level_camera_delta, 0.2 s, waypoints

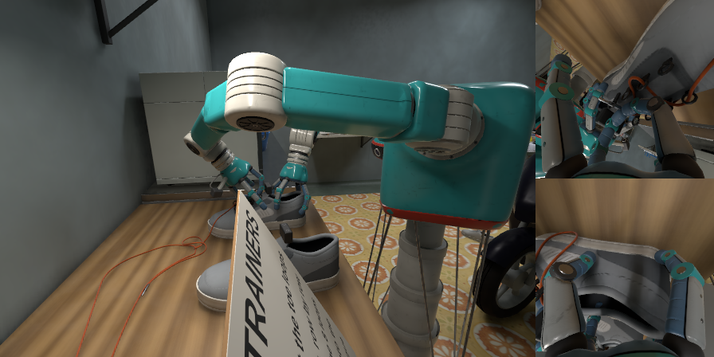R 47 310 697, -26 92 -31, 81 3 -58, 91, tips 0 -57 123, 59 0 123, 0 48 123, -54 0 123. L -34 264 676, 61 78 16, -76 63 -17, 0, tips 0 4 114, 86 0 116, 0 -6 114, -85 0 117. Base. Camera 364, -1 30 95, 100 3 0

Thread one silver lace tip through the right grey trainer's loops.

R500501500499500499485t500537494i454487491m497465491r548488486 L501499495t500489490i494500503m500517486r504500502 B500500500
